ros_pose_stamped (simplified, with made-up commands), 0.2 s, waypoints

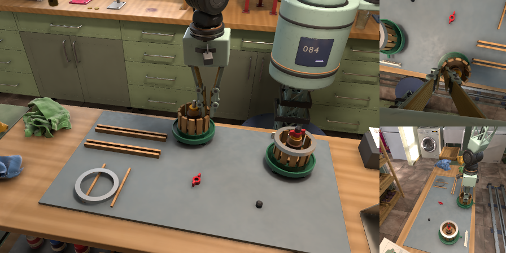R 569 -366 121, 0 6 -100, 1 -100 -6, 11. Camera 1368 -293 687, -77 -12 -62, -17 99 1
pose: {position: {x: 0.5686, y: -0.3655, z: 0.1209}, orientation: {x: -1.000, y: -0.003, z: -0.001, w: 0.028}}
gripper: {position: 0.0110}

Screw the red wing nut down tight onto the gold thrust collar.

pose: {position: {x: 0.5687, y: -0.3656, z: 0.1225}, orientation: {x: -1.000, y: -0.003, z: -0.001, w: 0.028}}
gripper: {position: 0.0206}
